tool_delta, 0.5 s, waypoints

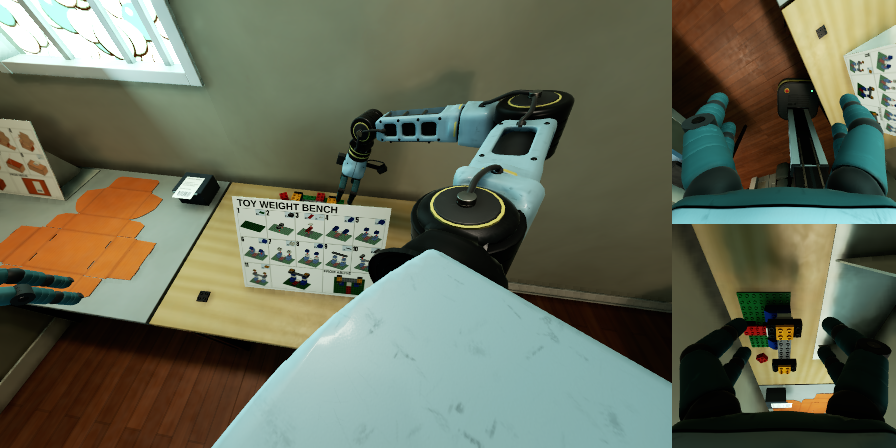R 34 520 518, -20 98 2, -16 -1 -99, 77, tips 19 -46 130, 19 47 131, -19 48 130, -19 -48 131. L -413 301 55, 0 100 0, 62 0 79, 112, tips 19 66 131, 19 -66 131, -19 -66 131, -19 66 131. Base. Head -52 54. Camera 1484, 0 81 59, 100 0 0

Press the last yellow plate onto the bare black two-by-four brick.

R576500467501523497503t500497501i500500501m500500501r500499501 L500499500 B499500500 E501500
